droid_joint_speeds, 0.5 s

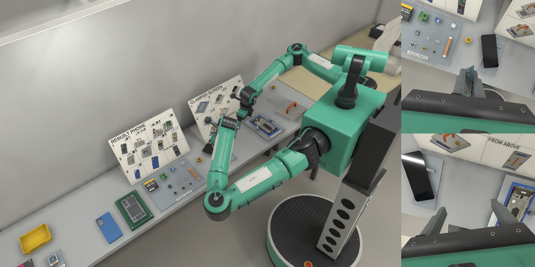R joints 94 13 -102 99 -98 75 73, 547 49 150, 16 4 -99, 25 -97 0, 92. L joints 65 74 -59 135 -111 86 -123, 486 330 235, 41 0 -91, -1 -100 0, 11. Torso joints 650. Base. Camera -254 1038 1357, 54 -45 -71, -71 -70 -9

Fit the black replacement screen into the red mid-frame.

[0.00, 0.02, 0.00, 0.02, 0.00, -0.01, 0.00, 0.16, 0.01, -0.02, 0.00, 0.01, 0.00, 0.02, 0.02, 0.91, 0.000, 0.051, 0.258, -0.001]
